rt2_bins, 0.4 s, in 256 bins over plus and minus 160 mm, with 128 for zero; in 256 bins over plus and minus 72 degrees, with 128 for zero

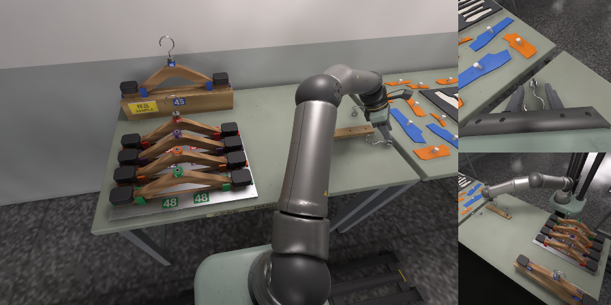R 440 -547 63, -42 -53 -74, -79 61 1, 42. Base. Camera 7 137 627, 61 -10 -79, -16 -99 0

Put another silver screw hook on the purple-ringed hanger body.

0 126 124 124 131 126 125 158 128 128 128
